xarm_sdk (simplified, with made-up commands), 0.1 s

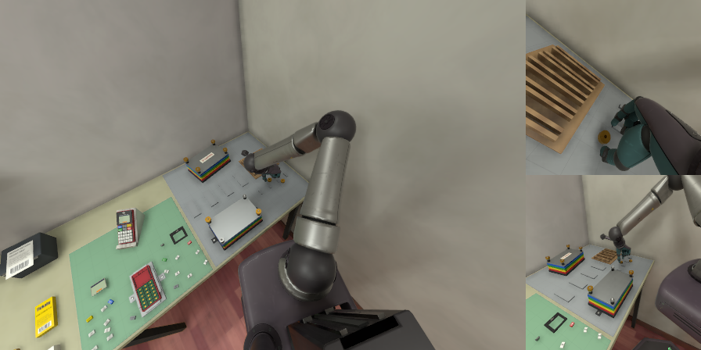R 537 -61 888, -1 0 -100, 39 -92 -1, 24, tips 15 20 124, 15 74 125, 6 43 74, -10 40 66, -21 39 60. Base. Camera 14 132 1639, 58 -17 -80, -28 -96 0
arm.set_servo_cartesian([537.4, -61.5, 887.8, -179.6, 0.4, 22.8])
arm.set_gripper_position(211)
arm.move_thumb(15.2, 19.9, 124.3)
arm.move_index(15.1, 74.1, 125.1)
arm.move_middle(6.5, 43.4, 74.3)
arm.move_ring(-9.8, 40.4, 65.7)
arm.move_little(-21.1, 39.3, 59.7)
base.move(0.0, 0.0, 0.0)

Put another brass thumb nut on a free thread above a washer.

arm.set_servo_cartesian([537.3, -61.3, 884.9, -179.6, 0.4, 22.7])
arm.set_gripper_position(212)
arm.move_thumb(15.3, 19.7, 124.3)
arm.move_index(15.0, 74.0, 125.1)
arm.move_middle(6.5, 43.5, 74.1)
arm.move_ring(-9.9, 40.3, 65.5)
arm.move_little(-21.2, 39.4, 59.5)
base.move(0.0, 0.1, 0.0)
